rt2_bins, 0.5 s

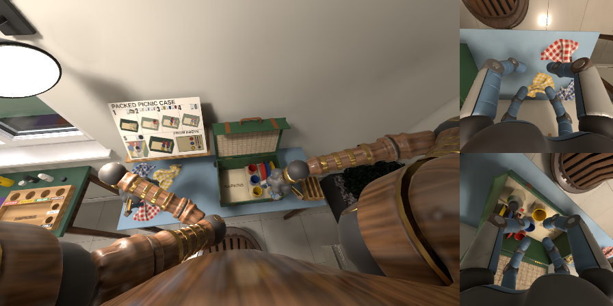R 371 -278 268, 14 10 -99, 15 98 12, 46, tips 0 -33 179, 32 0 179, 0 33 179, -32 0 178. L 389 376 298, 0 0 -100, -71 70 0, 65, tips 0 42 179, 42 0 179, 0 -42 179, -42 0 179. Base. Camera 104 -11 1084, 53 -7 -84, -13 -99 0

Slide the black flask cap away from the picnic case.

0 128 128 128 128 128 128 196 128 128 128 128 128 128 128 128 128 128 128 128 128 128 128 128 128 128 170 128 128 128 128 128 128 128 128 128 128 128 128 125 242 130
